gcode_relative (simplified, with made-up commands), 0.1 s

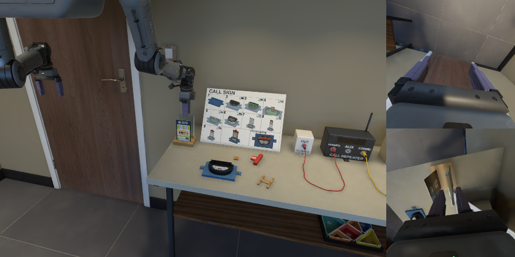R 533 -260 925, 0 0 -100, 100 0 0, 28. L 340 391 1033, 0 0 -100, -9 100 0, 94. Base. Camera -652 -600 1416, 88 22 -43, 25 -97 1

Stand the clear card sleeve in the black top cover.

T1 G91 G1 X-0.2 Y0.0 Z-15.9
